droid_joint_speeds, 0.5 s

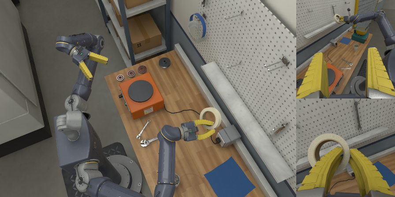R joints 122 41 -102 113 63 -86 -45, 727 -201 540, 98 -4 -21, -12 -91 -41, 16. L joints 104 59 -7 132 -95 115 14, 256 256 644, 60 -71 -37, -74 -67 8, 110. Camera 365 -589 1739, 7 48 -88, 96 -28 -7

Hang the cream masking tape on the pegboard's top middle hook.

[0.04, -0.15, 0.12, -0.44, -0.37, 0.19, -0.02, 1.00, 0.00, 0.00, 0.00, 0.00, 0.00, 0.00, 0.00, 0.00]
